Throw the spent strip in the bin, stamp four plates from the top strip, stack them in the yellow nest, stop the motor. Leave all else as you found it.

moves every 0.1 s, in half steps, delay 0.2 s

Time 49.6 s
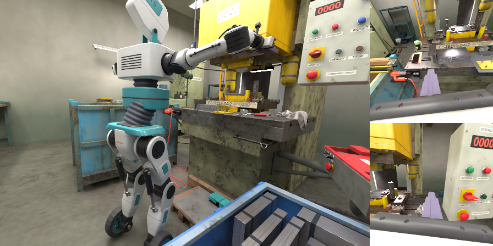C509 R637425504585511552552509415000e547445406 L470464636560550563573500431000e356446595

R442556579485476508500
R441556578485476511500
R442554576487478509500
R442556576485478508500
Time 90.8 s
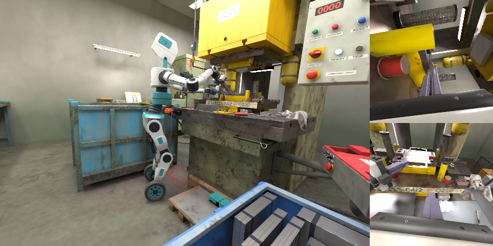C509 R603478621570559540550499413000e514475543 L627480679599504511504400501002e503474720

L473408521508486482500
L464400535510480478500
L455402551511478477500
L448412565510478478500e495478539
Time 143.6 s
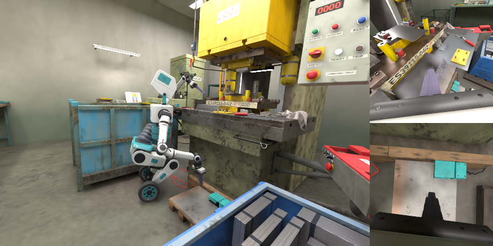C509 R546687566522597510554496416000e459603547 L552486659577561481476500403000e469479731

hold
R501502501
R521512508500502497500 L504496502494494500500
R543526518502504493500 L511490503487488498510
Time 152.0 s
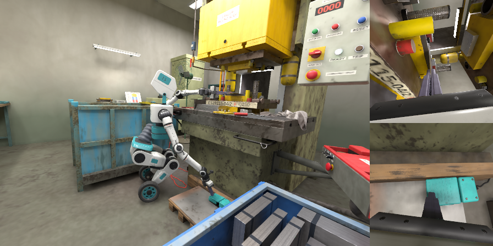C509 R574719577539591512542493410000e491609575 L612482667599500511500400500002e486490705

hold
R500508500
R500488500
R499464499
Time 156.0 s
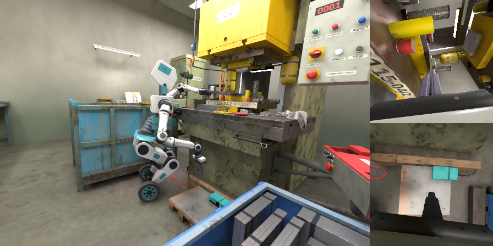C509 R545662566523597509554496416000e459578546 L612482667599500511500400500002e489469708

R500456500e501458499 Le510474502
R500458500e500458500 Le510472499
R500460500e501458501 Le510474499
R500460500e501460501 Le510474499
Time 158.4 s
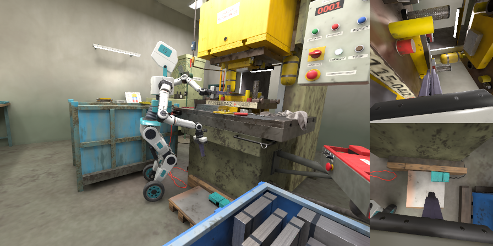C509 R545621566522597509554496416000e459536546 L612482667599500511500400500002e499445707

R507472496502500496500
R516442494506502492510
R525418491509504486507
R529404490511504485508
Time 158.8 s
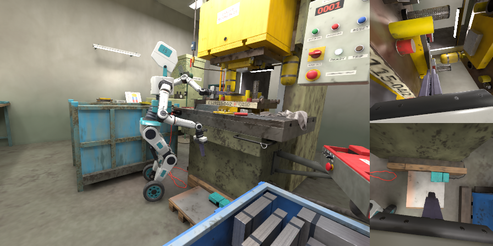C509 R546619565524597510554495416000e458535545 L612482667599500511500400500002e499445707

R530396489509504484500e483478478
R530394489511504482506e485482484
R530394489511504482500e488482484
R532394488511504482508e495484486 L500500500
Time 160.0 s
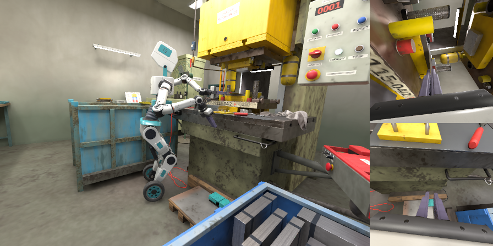C509 R565552558558577526544497410015e455524534 L612482667599500511500400500002e499445707

R540396488511506479500
R549400488511510477505
R559414490510514472500
R566432492510516469507
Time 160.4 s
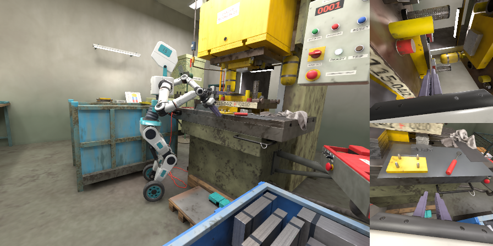C509 R573529555570565530541499409024e461522532 L612482667599500511500400500002e499445707

R570456497510518469500
R571476498507522469506
R571492498507524469500
R569500499507522469505
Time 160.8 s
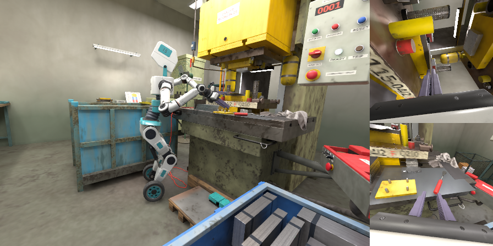C509 R586513554585547525529498404036e467523534 L612482667599500511500400500002e499445707

R568506501506522471500
R564506502504522472503
R549504504504518478500
R535504503502512485500
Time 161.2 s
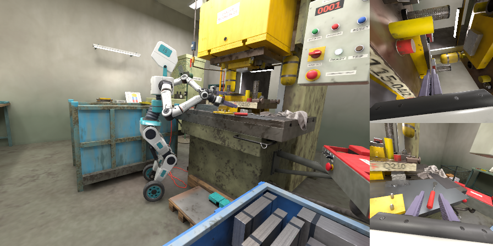C509 R602513553596526512513499401047e472532543 L612482667599500511500400500002e499445707

R518504502500506492500
hold
R500502500
hold
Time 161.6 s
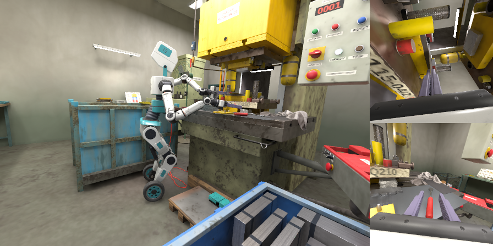C509 R610513554599514503503500400050e477539554 L612482667599500511500400500002e499445707

hold
hold
R514520501
R527540503
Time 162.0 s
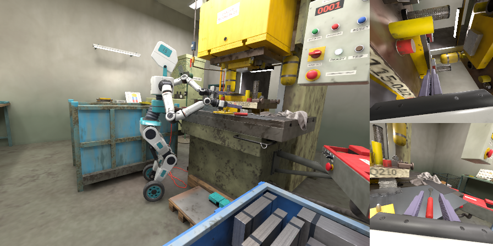C509 R610513554599514503503500400050e477539554 L612482667599500511500400500002e499445707

R534548505501500499500
R532544503501500499494
R528536502
R521526500
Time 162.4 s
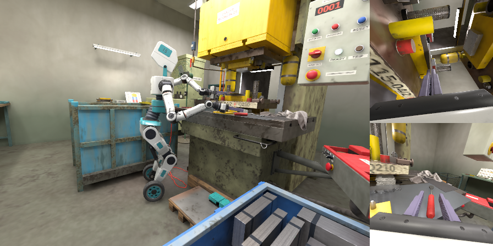C509 R615520554599514503503500400050e479540556 L612482667599500511500400500002e499445707

R511514501
hold
hold
R500500500500500500460
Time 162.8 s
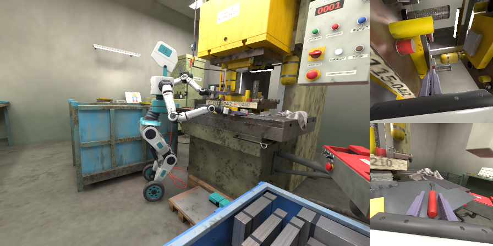C509 R620526555599513503503500400044e481539557 L612482667599500511500400500002e499445707

R500500500500500500460
R500502500501500501476
hold
hold
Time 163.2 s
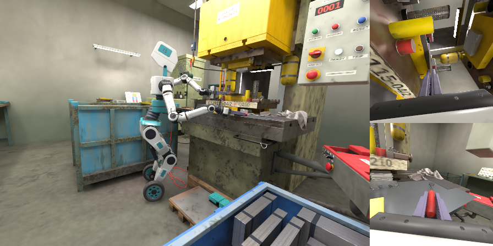C509 R620526554599513503503500400024e481539557 L612482667599500511500400500002e499445707

hold
hold
hold
hold
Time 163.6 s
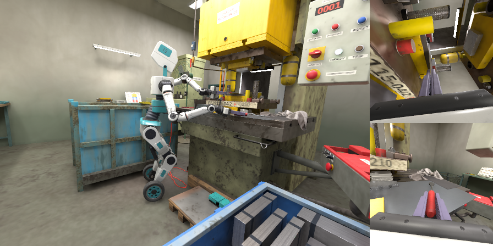C509 R620526555599513503503501400023e481540557 L612482667599500511500400500002e499445707

hold
hold
R503488500499500511500
R504474502497500521500
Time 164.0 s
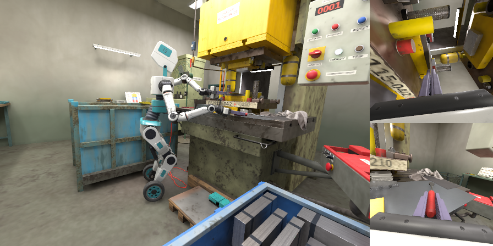C509 R620526555599513503503501400023e481540557 L612482667599500511500400500002e499445707

R504456502497498524500
R500444503498496518500
R488420508500492506500
R479400516502488493500
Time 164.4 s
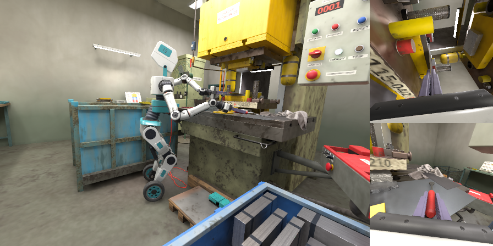C509 R620522555596527503503500400023e487536555 L612482667599500511500400500002e499445707

R478404538502486490500
R483412561502484490500
R486416574502484490500
R484418578502484490500
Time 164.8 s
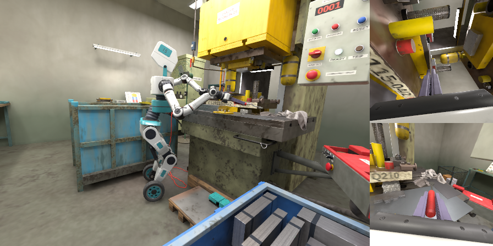C509 R617503559596527510511500401023e492529549 L612482667599500511500400500002e499445707

R486420580502482490500
R488424583500480492500
R494428586502478493500
R498432591502474493500
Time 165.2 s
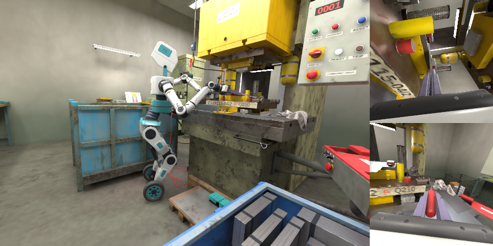C509 R613485576595521522523500403023e498525549 L612482667599500511500400500002e499445707

R506440597503470495500
R513448598503466495500
R519460599502464496500
R525470596500464497500e553470544
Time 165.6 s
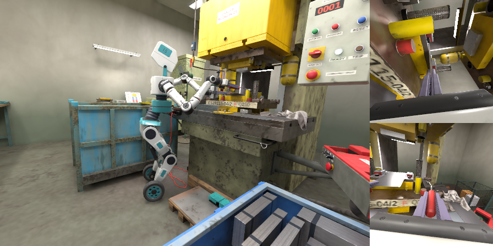C509 R613471596590517540541500409023e508518552 L612482667599500511500400500002e499445707

R530480597501464499500e552472555
R536488600501464499500
R540496601501468499500
R543504599501474499500
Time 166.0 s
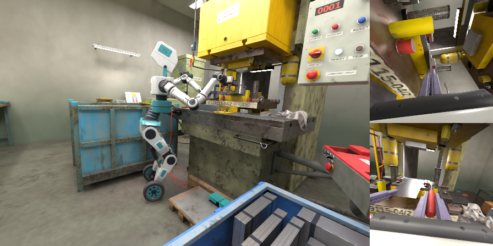C509 R618464617576515563564500423023e520510560 L612482667599500511500400500002e499445707

R547514597500478500500
R552522593500482500500
R552528588500486500500
R550532579501492499500
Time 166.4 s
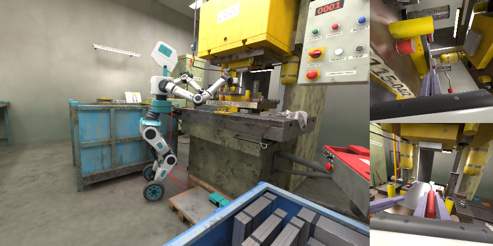C509 R628464639560515578579500439023e530501575 L612482667599500511500400500002e499445707

R541528563500494500500
R530520546
R516512524500500500500
R505508509
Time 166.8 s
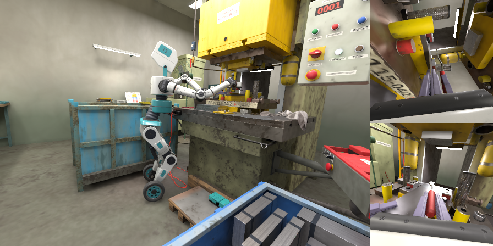C509 R638470655553515584584500446023e535492589 L612482667599500511500400500002e499445707

hold
hold
hold
hold
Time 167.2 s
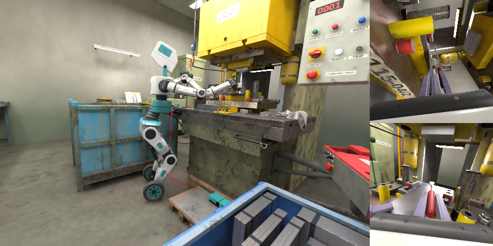C509 R640472659553515584584500446023e535490592 L612482667599500511500400500002e499445707

hold
R505510509501498499500
R510522518
R512524519
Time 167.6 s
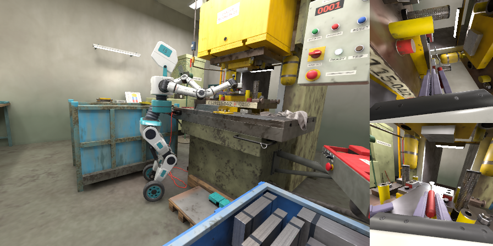C509 R640472659553515584584500446023e535490592 L612482667599500511500400500002e499445707

R508522515
R505518509
R503516503
hold
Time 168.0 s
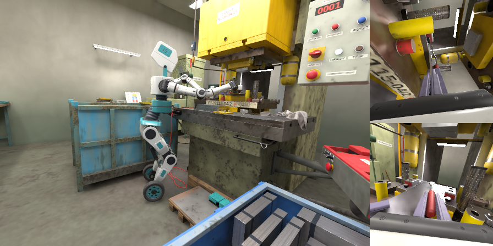C509 R642477662552514584585500447023e535489595 L612482667599500511500400500002e499445707

R500502500501500499500
R500480500
R499456496
R488436487503502497500
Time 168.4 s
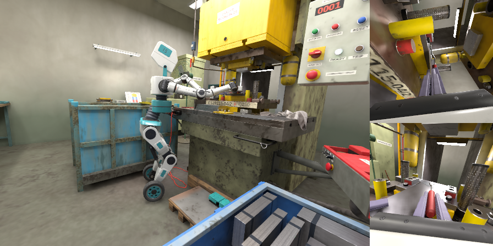C509 R642478663552514584585500447023e535489595 L612482667599500511500400500002e499445707

R473438473503504497500e498522477
R456452451503508497500
R440462436504508499500
R432474427503506500500
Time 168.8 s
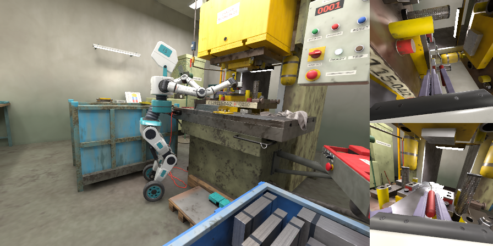C509 R640468660554514583584500446023e536489592 L612482667599500511500400500002e499445707

R432482424
R433492420501500499500
R436500417501498499500
R439504417501496499500e465530440
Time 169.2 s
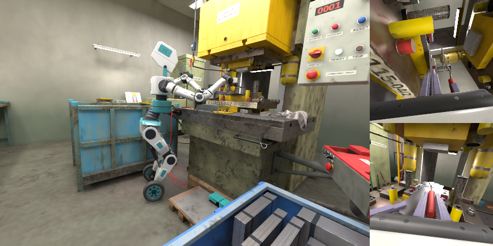C509 R626462644558514580581500441023e530501577 L612482667599500511500400500002e499445707

R441504416501494499500e465526446
R441506416501494499500e461522444
R439508415501496499500e458520444
R439512415501496499500e455520447
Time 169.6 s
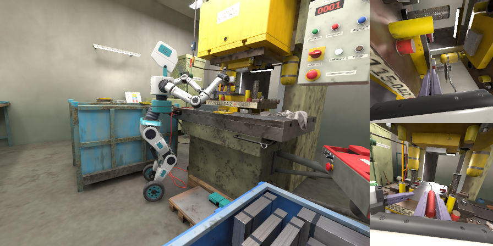C509 R612462626557514581582500443023e523508563 L612482667599500511500400500002e499445707

R441516416501496499500e454520452
R444522416501496499500e451522458
R445530418501496499500e449524465
R448538421e449528473
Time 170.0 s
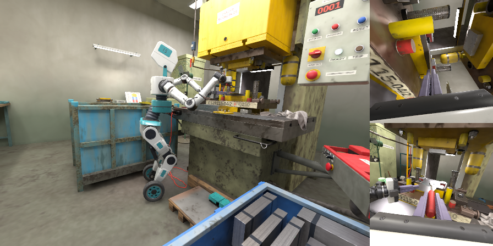C509 R599465608554514583584500445023e512512551 L612482667599500511500400500002e499445707

R449544422e450530480
R452554425500498500500e451534487
R454560428e452534495
R457564431503498500500e453534499
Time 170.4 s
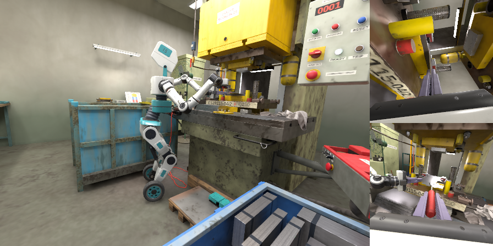C509 R587473591553514584584499446023e501519545 L612482667599500511500400500002e499445707

R458568433e453532502
R460570434e456530502
R462572437e460526504
R465576446e461526508
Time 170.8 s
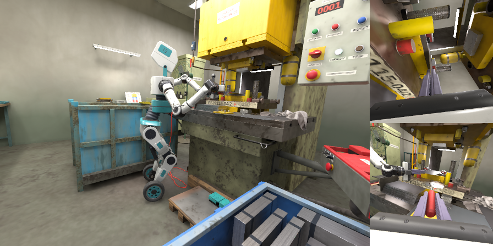C509 R577487576552514584585500447023e490526544 L612482667599500511500400500002e499445707

R471578456e467524511
R480568472e475520511
R489550485e482516510
R496526496e491508505
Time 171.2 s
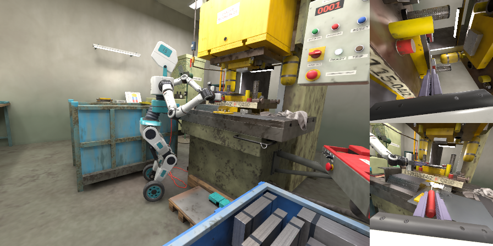C509 R570504564552514584585500448023e482531546 L612482667599500511500400500002e499445707

R499508499e497504503
Re500500503
hold
hold
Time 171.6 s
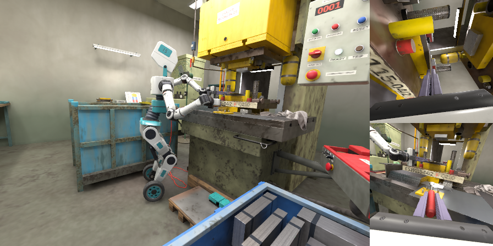C509 R568511563552514584585500448023e479533547 L612482667599500511500400500002e499445707

hold
hold
hold
hold
